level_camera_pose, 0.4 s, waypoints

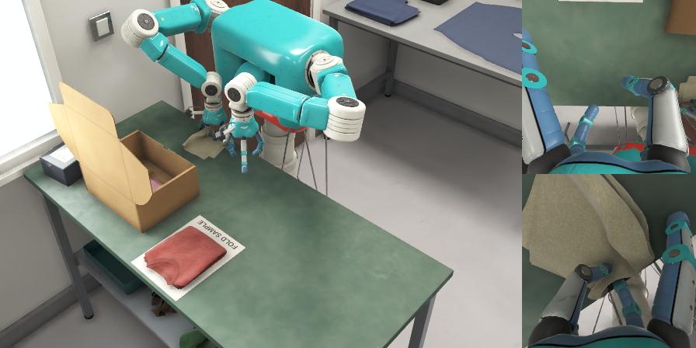R -194 1243 1682, -1 100 -1, 69 1 73, 0, tips 0 -4 123, 84 0 118, 0 8 124, -85 0 117. L -77 1046 1339, -1 100 -1, -100 -1 -3, 45, tips 0 29 123, 96 0 109, 0 -29 123, -94 0 111. Base. Camera 1257, -2 64 76, 100 3 0
R452811670499600499569501573000t500500500i500500500m500500500r500500500 L481762585499600499400499497045t500500500i500500500m500500500r500500500 B500500500

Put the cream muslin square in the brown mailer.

R451811670499600499569502573000t500530472i491500504m500458455r503500501 L481761584499600499400499497045t500501500r497500497
